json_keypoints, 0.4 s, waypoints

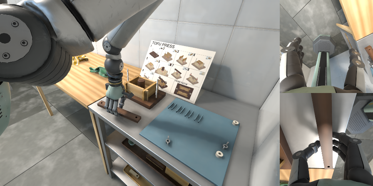R 340 -379 37, -1 2 -100, -73 68 2, 28, tips 0 -24 144, 23 22 146, 0 22 146, -23 22 146. L 486 -12 189, 0 0 -100, 0 -100 0, 126, tips 0 76 145, 23 -74 147, 0 -74 147, -23 -74 147. Base. Camera -195 -368 483, 81 -19 -55, -22 -97 0
{"right": {"points": [340.9, -381.4, 157.0, 357.2, -395.8, 36.5, 322.1, -362.7, 37.5], "thumb": [0.0, -23.6, 144.0], "index": [23.0, 22.2, 146.2], "middle": [0.0, 22.3, 146.2], "ring": [-23.0, 22.4, 146.2]}, "left": {"points": [486.0, -12.3, 308.6, 485.7, -85.2, 188.5, 485.7, 60.9, 188.7], "thumb": [0.0, 75.7, 144.9], "index": [23.0, -74.0, 146.6], "middle": [0.0, -74.0, 146.6], "ring": [-23.0, -74.0, 146.6]}, "base": [0.0, 0.0, 0.000]}

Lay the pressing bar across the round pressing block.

{"right": {"points": [380.2, -423.3, 218.8, 390.6, -432.5, 98.4, 367.2, -408.9, 99.2], "thumb": [0.0, -1.6, 135.0], "index": [23.0, 9.3, 142.3], "middle": [0.0, 9.4, 142.3], "ring": [-23.0, 9.5, 142.3]}, "left": {"points": [485.9, -12.2, 308.6, 485.8, -85.2, 188.5, 485.8, 60.9, 188.6]}, "base": [-0.1, -0.1, 0.000]}
